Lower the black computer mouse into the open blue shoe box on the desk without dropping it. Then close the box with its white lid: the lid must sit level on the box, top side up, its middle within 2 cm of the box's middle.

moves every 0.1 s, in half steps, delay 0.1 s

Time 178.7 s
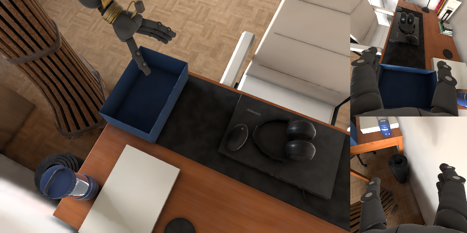C568 R287662327553563443432491427126t500425645i523574647m500574647r477574647e204575406 L482647360570558458459485410126t500576645i523426647m500426647r477426647e456582463

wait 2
L500500500499498502500
L503500500
L506500499496496502500
L507500498492494504500
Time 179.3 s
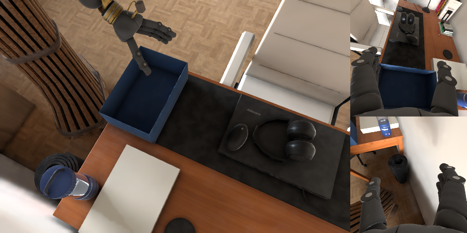C568 R287662327553563443432491427126t500425645i523574647m500574647r477574647e204575406 L482647360570558459460484410126t500576645i523426647m500426647r477426647e457582463

L508500496491490505500
L511502496491490505500
L514502496488488506500
L515500494487486507500
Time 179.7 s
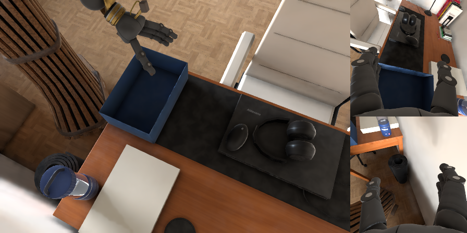C568 R287662327553563443432491427126t500425645i523574647m500574647r477574647e204575406 L485647359571557460469474409126t500576645i523426647m500426647r477426647e456584462

L515502494484484510500
L518502494481482511500
L521502494480480509500
L522502492478480511500
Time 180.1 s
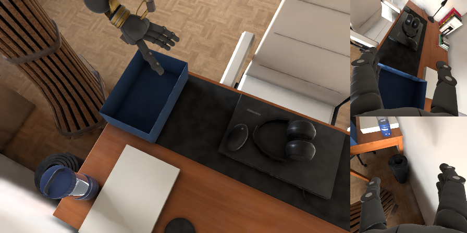C568 R287662327553563443432491427126t500425645i523574647m500574647r477574647e204575406 L488648358572557461482461410126t500576645i523426647m500426647r477426647e457585461

L522502492477478512500
L525500492474476513500
L526502490473474514500
L529502490473472514500
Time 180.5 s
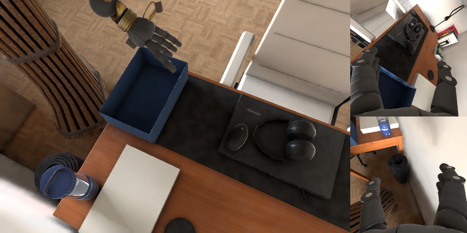C568 R287662327553563443432491427126t500425645i523574647m500574647r477574647e204575406 L495648356574557464505442419126t500576645i523426647m500426647r477426647e457588458

L529500490470472515500
L529500490467470515500
L530500488465468515500
L530502488463468517500
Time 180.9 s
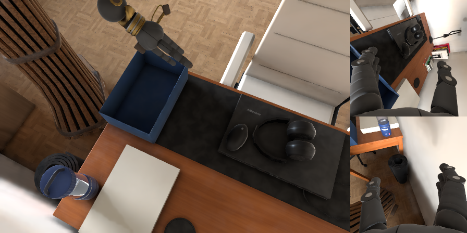C568 R287662327553563443432491427126t500425645i523574647m500574647r477574647e204575406 L501649353575557467530426440126t500576645i523426647m500426647r477426647e456591455

L530500488463466517500
L533500488462464518500
L533500488459464519500
L533500485459464519500
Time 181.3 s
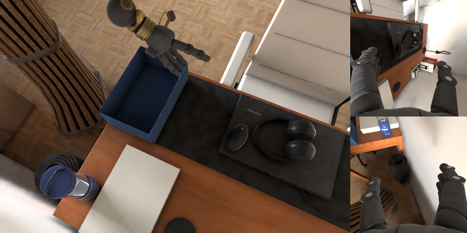C568 R287662327553563443432491427126t500425645i523574647m500574647r477574647e204575406 L508649351576558470550419470126t500576645i523426647m500426647r477426647e457593452

L533498485458462517500
L533498485456462519500
L533498485454460519500
L533498485454460519500
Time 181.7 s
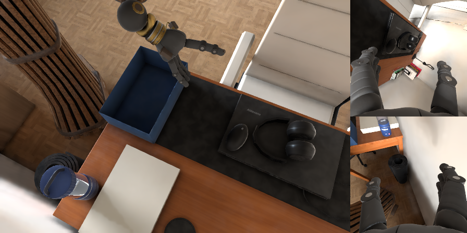C568 R287662327553563443432491427126t500425645i523574647m500574647r477574647e204575406 L515649348576559473564424513126t500576645i523426647m500426647r477426647e457596447

L533498485454460519500
L531498484452458521500
L531496484452456521500
L531496484451456519500
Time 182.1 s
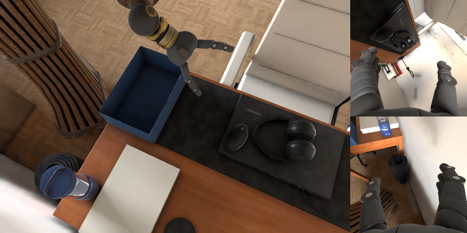C568 R287662327553563443432491427126t500425645i523574647m500574647r477574647e204575406 L523648344575561476560451563126t500576645i523426647m500426647r477426647e458599440

L529496483451458519500
L528496481451458519500
L528496481450456521500
L526496480451456522500
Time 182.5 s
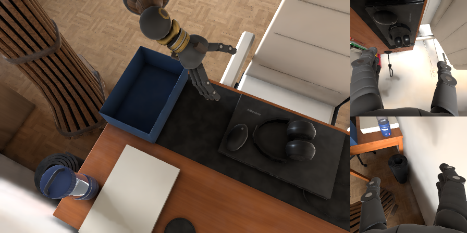C568 R287662327553563443432491427126t500425645i523574647m500574647r477574647e204575406 L530648340574564477538490592126t500576645i523426647m500426647r477426647e458601434

L526494480452456521500
L524494480452456521500
L524494480451456519500
L522494479452456521500
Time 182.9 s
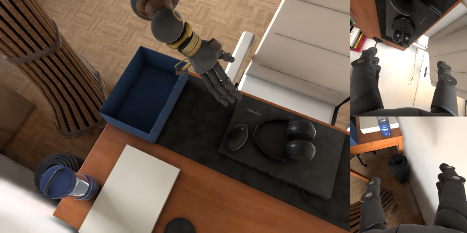C568 R287662327553563443432491427126t500425645i523574647m500574647r477574647e204575406 L535647335571566477503529596126t500576645i523426647m500426647r477426647e459602427

L520492478452458521500
L519492479452458521500
L519492479455458520500
L518492478457458522500
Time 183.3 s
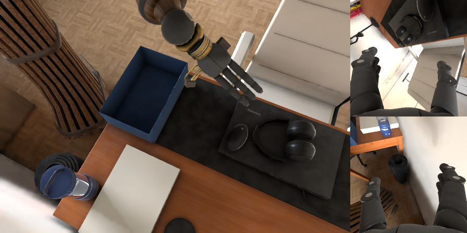C568 R287662327553563443432491427126t500425645i523574647m500574647r477574647e204575406 L540645331568569476467558575126t500576645i523426647m500426647r477426647e460602420

L516492477458458520500
L515492479458460520500
L514492480460462521500
L512490479461462520500
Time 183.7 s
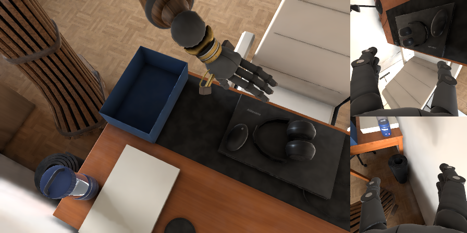C568 R287662327553563443432491427126t500425645i523574647m500574647r477574647e204575406 L543644326564572474439569539126t500576645i523426647m500426647r477426647e461602414

L510492478464462520500
L510492478464464520500
L509490479465466518500
L508490481468466518500
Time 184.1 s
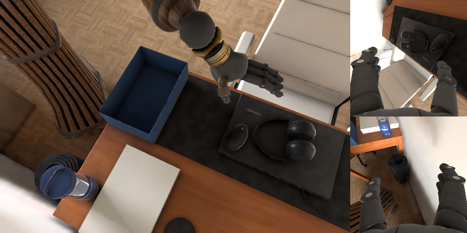C568 R287662327553563443432491427126t500425645i523574647m500574647r477574647e204575406 L546642320562573471423564500126t500576645i523426647m500426647r477426647e461601408

L508492481469468519500
L508490481471470517500
L507490482473472517500
L505492484473474517500
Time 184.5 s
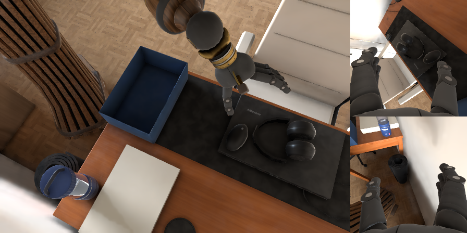C568 R287662327553563443432491427126t500425645i523574647m500574647r477574647e204575406 L547640316558575469419549467126t500576645i523426647m500426647r477426647e462600403

L505492484475476516500
L504492485479476514500
L503492484482478513500
L501492486482480513500
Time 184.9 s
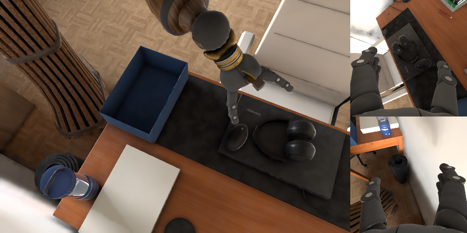C568 R287662327553563443432491427126t500425645i523574647m500574647r477574647e204575406 L548639313556576466423533446126t500576645i523426647m500426647r477426647e462598399

L502492488483482512500
L503494490485484509500
L502494491488486508500
L501494493489488507500
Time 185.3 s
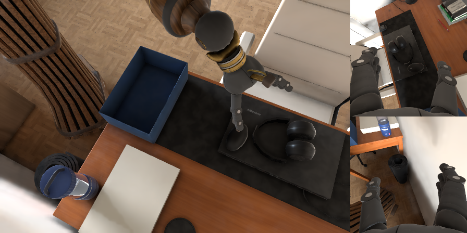C568 R287662327553563443432491427126t500425645i523574647m500574647r477574647e204575406 L549638310555576464428521434126t500576645i523426647m500426647r477426647e462598397

L501496493489490507500
L502496494492492507500
L503496497495494503500
hold
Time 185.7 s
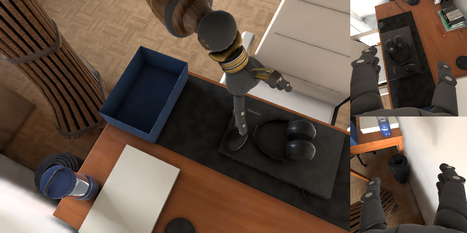C568 R287662327553563443432491427126t500425645i523574647m500574647r477574647e204575406 L549637309553576463432512428126t500576645i523426647m500426647r477426647e463597396

L500500500499498502500
hold
hold
hold
R500502500 L500502500
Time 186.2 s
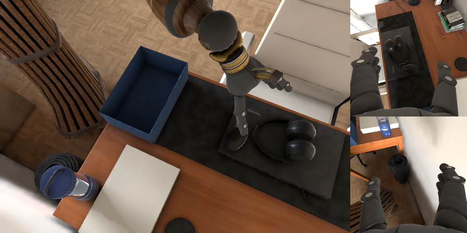C568 R287662327553563443432491427126t500425645i523574647m500574647r477574647e204575406 L549637308553576463433511427126t500576645i523426647m500426647r477426647e463597395

R500510500e500510500 L500510500e500512500
R500520500e497520497 L499520502e500524503
R500530500e498530499 L499530502e500534503
R500538500e502540504 L500538500e500538500
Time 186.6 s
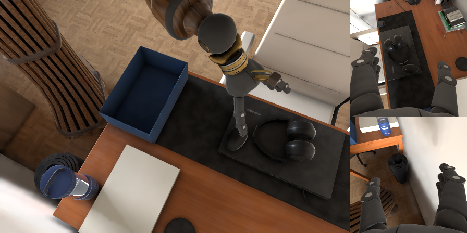C568 R287666327553563443432491427126t500425645i523574647m500574647r477574647e204579406 L549640309553576463433511427126t500576645i523426647m500426647r477426647e463601396

R502546501e508548509 L500546500e498542499
R502550501e510552513 L500548500e498544499
R500548500e507548508 L500546500e498542499
R500542500e502542501 L500542500e500540500
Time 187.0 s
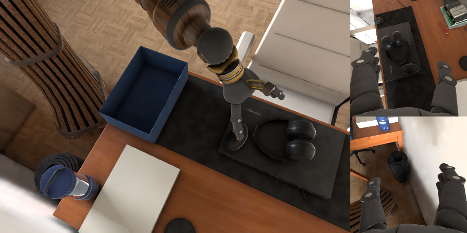C568 R287676327553563443432491427126t500425645i523574647m500574647r477574647e205590408 L549651309553576463433511427126t500576645i523426647m500426647r477426647e462611395

R500540500e498540499 L498538499e500540500
R500540500e498540499 L498538499e500542500
R500540500e500542500 L500540500e500542500
R500538500e498538499 L500538500e502540501
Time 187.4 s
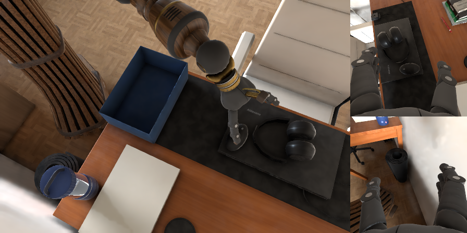C568 R287684327553563443432491427126t500425645i523574647m500574647r477574647e205597408 L549659308553576463433511427126t500576645i523426647m500426647r477426647e462618395

R500540500e500540500 L500540500e500540500
R500538500e498540499 L500538500e502540501
R500540500e500540500 L500540500e500540500
R500538500e498538499 L500538500e502540501
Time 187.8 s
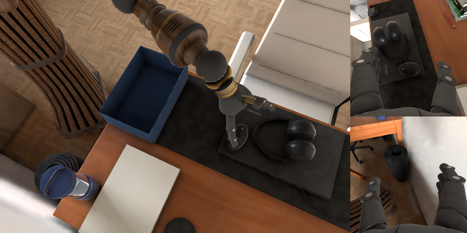C568 R287693327553562443432491427126t500425645i523574647m500574647r477574647e205606408 L549668308553576463433511427126t500576645i523426647m500426647r477426647e462627395

R500540500e500540500 L499540502e502540501
R500540500e502542501 L499540502e500540503
R500538500e500538500 L500538500e500538500
R500536500e498536499 L500536500e500538500
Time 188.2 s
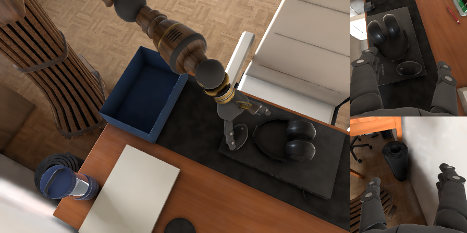C568 R287702327553563443432491427126t500425645i523574647m500574647r477574647e205615408 L549677309553576463433511427126t500576645i523426647m500426647r477426647e462636395

R500538500e498538499 L500536500e502538501
R500540500e500540500 L500538500e502540501
R499538502e498538499 L500538500e500540500
R499538502e500538500 L500538500e500540500
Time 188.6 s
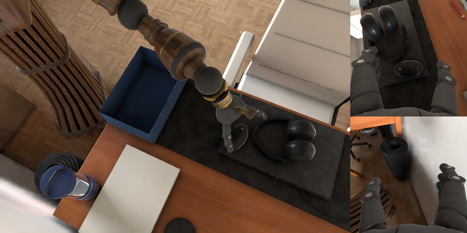C568 R287712327553563443432491427126t500425645i523574647m500574647r477574647e205626408 L549687308553576463433511427126t500576645i523426647m500426647r477426647e462647395

R502538501e500540500 L500538500e500540500
R500536500e497538497 L500536500e502540501
R500530500e490530490 L500530500e503538503
R500522500e490522487 L500522500e503530503
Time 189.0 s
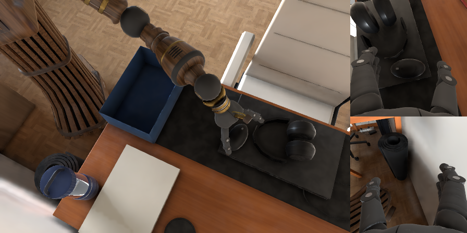C568 R287719327553563443432491427126t500425645i523574647m500574647r477574647e205632407 L549694308553576463433511427126t500576645i523426647m500426647r477426647e462653395

R500514500e495514493 L500512500e502518501
hold
R499500502
hold
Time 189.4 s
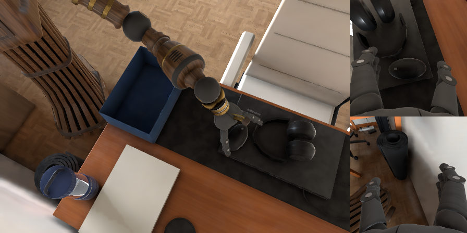C568 R287723327553563443432491427126t500425645i523574647m500574647r477574647e203636406 L549697308553576463433511427126t500576645i523426647m500426647r477426647e463658395

hold
L502518507500502500500
L504534514
L503540513
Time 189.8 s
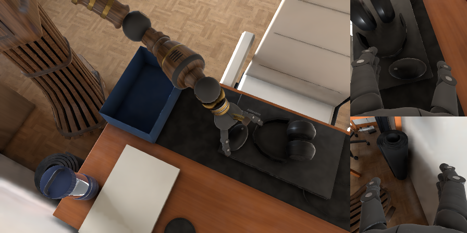C568 R287723327553563443432491427126t500425645i523574647m500574647r477574647e203636406 L549700309553576463432511427126t500576645i523426647m500426647r477426647e462658396

L502536504
L500530500
L498518499
L500508500
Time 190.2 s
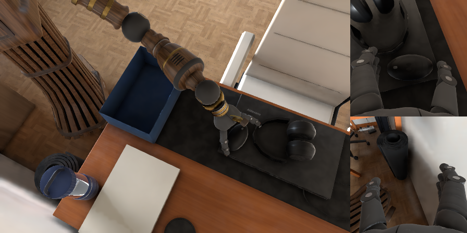C568 R287723327553563443432491427126t500425645i523574647m500574647r477574647e203636406 L550706310553576463432511427126t500576645i523426647m500426647r477426647e461659396

hold
L500500500
hold
hold
hold
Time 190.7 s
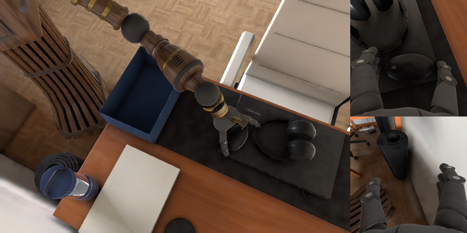C568 R287723327553563443432491427126t500425645i523574647m500574647r477574647e204636406 L550708310553576463432511427126t500576645i523426647m500426647r477426647e461660395

Lt500491500i500509500m500509500r500509500
Lt500488500i500512500m500512500r500512500
Lt500492500i500503500m500503500r500503500
Lt500497501i500500501m500500501r500500501
Lt500496502i500500501m500500501r500501501
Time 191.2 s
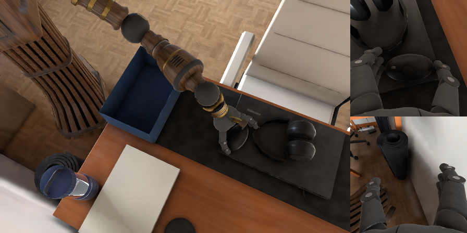C568 R287723327553563443432491427126t500425645i523574647m500574647r477574647e204636406 L550708310553576463432511427113t500566645i523435647m500435647r477435647e461660395

Lt500492502i500505501m500505501r500505501
hold
hold
Li500502500m500502500r500506501
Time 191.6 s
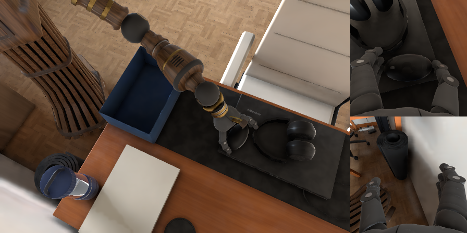C568 R287723327553563443432491427126t500425645i523574647m500574647r477574647e204636406 L550708310553576463432511427108t500563647i523437648m500437648r477434647e461660395

Lr500507501
Lt500496500i500502500m500502500r500508501
Lt500495500
Li500502500m500502500r500508501
L499500502t500494501
L497500500501494498500i500502500m500502500r500509502
L496498499501486498500t500493501
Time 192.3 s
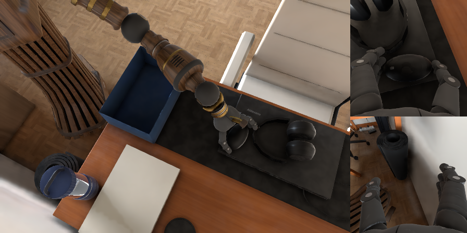C568 R287723327553563443432491427126t500425645i523574647m500574647r477574647e204636406 L550708310553576463433511427104t500562646i523441648m500441648r477435646e461660395

L493498497500478500500
L494498495500472500500i500501500m500501500
L494498498500470500500r500510502
L493500499500468500500t500494500r500510501
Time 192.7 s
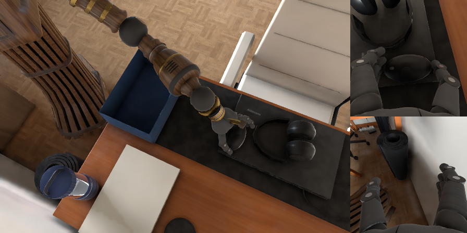C568 R287723327553563443432491427126t500425645i523574647m500574647r477574647e204636406 L549707310559576473447512416102t500561646i523442648m500442648r477435647e458661390

L496500499500466500500i500501500m500501500
L494500498500466500500
L494500498500466500500t500495500r500508501
L494500498500466500500t500498500i500499499m500499499r500506501
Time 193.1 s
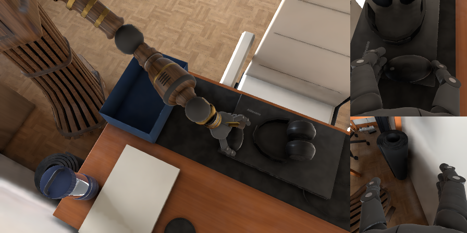C568 R287723327553563443432491427126t500425645i523574647m500574647r477574647e204636406 L547707310564576489470511405101t500561646i523442648m500442648r477436646e455660381

L494500498501468498500t500499500i500498499m500498499
L496500499501470498500r500505501
L496500499500472500500t500499500i500498500m500498500
L496500499500476500500t500499500i500498500m500498500r500504501
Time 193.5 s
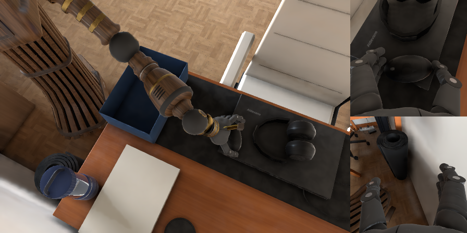C568 R287723327553563443432491427126t500425645i523574647m500574647r477574647e204636406 L546707310565576503491512401103t500562645i523441647m500441647r477436646e453658373

L496500499500482500500t500500501
Lt500500501
Lt500499500r500503501
Lt500499500
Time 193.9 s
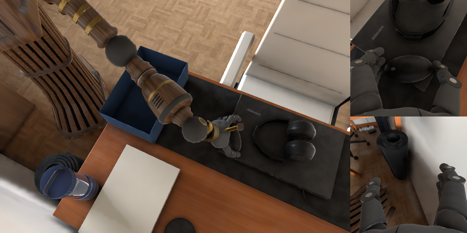C568 R287723327553563443432491427126t500425645i523574647m500574647r477574647e204636406 L546707310564576512504512401106t500564645i523440647m500440647r477436646e452654368

Lt500497500r500504501
Lt500498500r500502500
Lt500500501r500500499
Lt500502500i500498500m500498500r500498500
Lt500503500i500497500m500497500r500497500
Lt500504500i500495500m500495500r500496501
Lt500508500i500492500m500492500r500493500
Lt500508500i500492500m500492500
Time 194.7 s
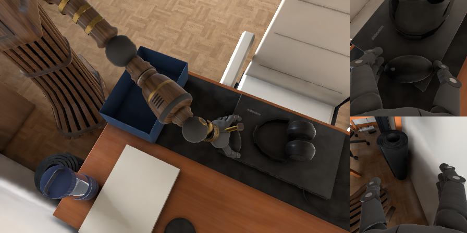C568 R287723327553563443432491427126t500425645i523574647m500574647r477574647e204636406 L546707310564576511504512401117t500568645i523434647m500434647r477430646e452654368

hold
Lt500502500r500500501
hold
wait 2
L500494500
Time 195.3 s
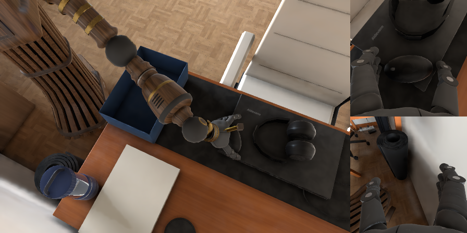C568 R287723327553563443432491427126t500425645i523574647m500574647r477574647e204636406 L546707310564576511504512401126t500574645i523428647m500428647r477428647e452654368

L500488500
L499476502
L500464503
L502460501
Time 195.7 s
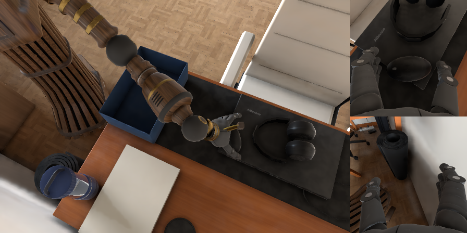C568 R287723327553563443432491427126t500425645i523574647m500574647r477574647e204636406 L546704310564576511504511401126t500574645i523428647m500428647r477428647e452654368

L500462500
L500474500
L500488500
hold
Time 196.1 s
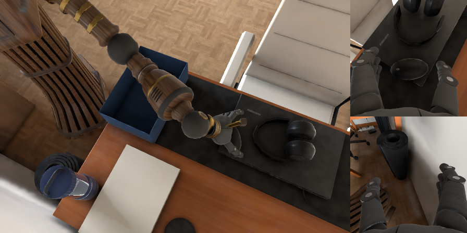C568 R287723327553563443432491427126t500425645i523574647m500574647r477574647e204636406 L546697310564576511504512401126t500574645i523428647m500428647r477428647e454654370

hold
hold
L500500500500508500500t500492500i500507500m500507500r500508500
L499500502501518498500t500488500i500511500m500511500r500511500
L497500503501526498500t500489499i500510499m500510499r500511499
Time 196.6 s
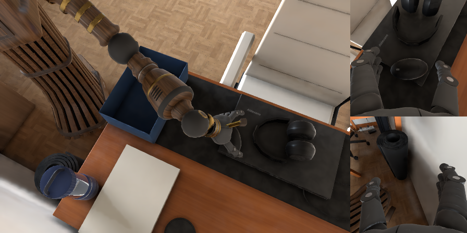C568 R287723327553563443432491427126t500425645i523574647m500574647r477574647e204636406 L546697310565576509500512401119t500570645i523433647m500433647r477433647e454654370

L499500502501532498500t500492499i500510499m500510499r500510499
L500500503501534498500t500494500i500510500m500510500r500511500
L499500502501534498500t500494500i500511500m500511500r500511500
L499500502501536498500t500494500i500505500m500505500r500505500
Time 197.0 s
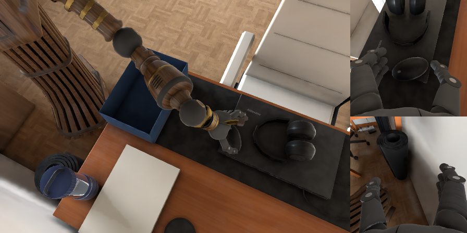C568 R287723327553563443432491427126t500425645i523574647m500574647r477574647e203636406 L545697310566575494476513404096t500559645i523446647m500446647r477447647e455660380

L499500502501536498500t500492500i500504500m500504500r500504500
L499500502501536498500t500496500i500500499m500500499r500501500
L499498502501536498500t500497501i500505500m500505500r500505500
L497498503501534498500t500499500i500502500m500502500r500501500
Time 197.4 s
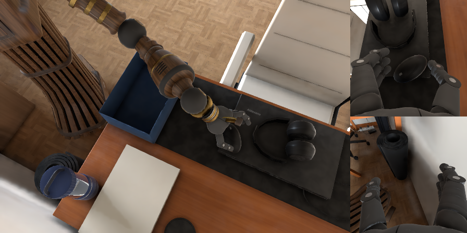C568 R287723327553563443432491427126t500425645i523574647m500574647r477574647e203636406 L545697310562574475448515416084t500553645i523451646m500451646r477452647e459662394

L499500502501534498500t500499500r500501500
L499500502501536498500t500489499i500505500m500505500r500505500
L500500503501536498500t500497499i500499500m500499500r500499500
L500500503503536500500t500494500i500502500m500502500r500502500
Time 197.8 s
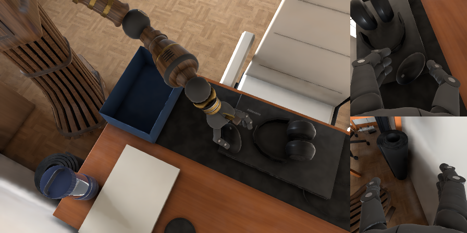C568 R287723327553563443432491427126t500425645i523574647m500574647r477574647e203636406 L544697310555574460428517433075t500548645i523455647m500455647r477455647e462660402

L500500500503536500500t500502500i500498500m500498500r500497500
L500500500501534498500r500498500
L499500502501534498500t500502500
L500498503501536498500
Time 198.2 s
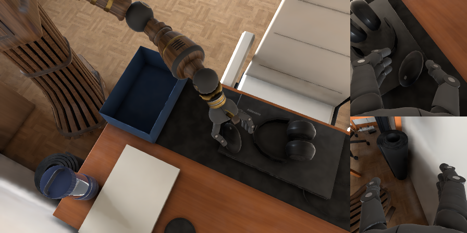C568 R287723327553563443432491427126t500425645i523574647m500574647r477574647e204636406 L544697310543574448413519455078t500549645i523453647m500453647r477453647e465657407

L502500501501536498500
L503498500501536498500
L500498500501536498500
L500500500501534498500
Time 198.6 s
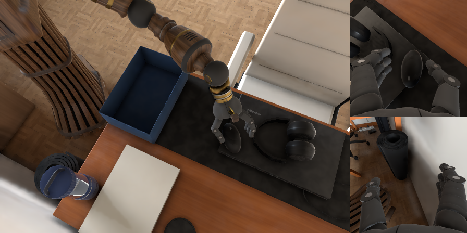C568 R287723327553563443432491427126t500425645i523574647m500574647r477574647e204636406 L544697309530574440405520478078t500549645i523453647m500453647r477453647e467654407

L500500500501534498500
L500498500501528498500
L500498500501520498500
L500500500501514498500
